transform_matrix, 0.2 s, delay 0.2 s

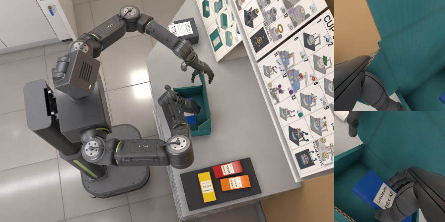R 479 -45 91, -1 0 -100, 99 -12 -1, 49, tips 12 9 104, 18 71 106, 3 71 105, -10 71 103, -23 67 92. L 574 66 122, -10 -36 -93, -96 27 0, 67, tips 12 1 104, 17 -79 105, 3 -79 105, -11 -80 102, -23 -79 90. Base. Camera 261 -554 1534, 8 34 -94, 97 -25 -1
right matrix: 0.122 0.992 -0.010 0.479 0.993 -0.122 -0.001 -0.045 -0.002 -0.010 -1.000 0.091; gripper: 0.049; thumb: 0.012 0.009 0.104; index: 0.018 0.071 0.106; middle: 0.003 0.071 0.105; ring: -0.010 0.071 0.103; little: -0.023 0.067 0.092
left matrix: -0.252 -0.962 -0.102 0.574 -0.894 0.272 -0.355 0.066 0.370 0.002 -0.929 0.122; gripper: 0.067; thumb: 0.012 0.001 0.104; index: 0.017 -0.079 0.105; middle: 0.003 -0.079 0.105; ring: -0.011 -0.080 0.102; little: -0.023 -0.079 0.090
base: 0.000 0.000 0.000

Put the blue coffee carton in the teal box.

right matrix: 0.118 0.993 -0.003 0.503 0.993 -0.118 0.006 -0.038 0.006 -0.004 -1.000 0.024; gripper: 0.034; thumb: 0.013 0.024 0.102; index: 0.017 0.061 0.104; middle: 0.003 0.067 0.104; ring: -0.011 0.069 0.102
left matrix: -0.252 -0.962 -0.103 0.574 -0.894 0.272 -0.356 0.066 0.371 0.002 -0.929 0.121; thumb: 0.012 0.001 0.105; index: 0.017 -0.078 0.105; little: -0.024 -0.081 0.090
